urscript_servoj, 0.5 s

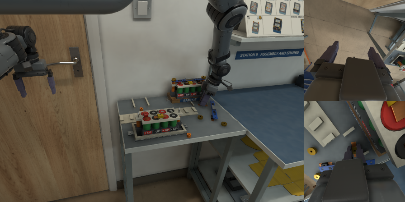R joints 48 51 -104 29 -33 37 24, 405 -609 17, 12 23 -97, 89 -46 0, 15. L joints 1 -2 -13 106 -5 -107 18, 418 146 174, 0 0 -100, 0 -100 0, 94. Torso joints 582. Base. Camera -325 -77 507, 83 -27 -49, -30 -95 2
servoj([0.8295, 0.8841, -1.8193, 0.5059, -0.5812, 0.6464, 0.4163]) # right
rq_move(213) # right
servoj([0.0108, -0.0276, -0.2253, 1.8505, -0.0842, -1.8680, 0.3060]) # left
rq_move(0) # left
set_torso([0.582])
set_base([0.000, 0.000, 0.0000])

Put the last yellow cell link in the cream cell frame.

servoj([0.8544, 0.9963, -1.7570, 0.7147, -0.6291, 0.5274, 0.3898]) # right
rq_move(254) # right
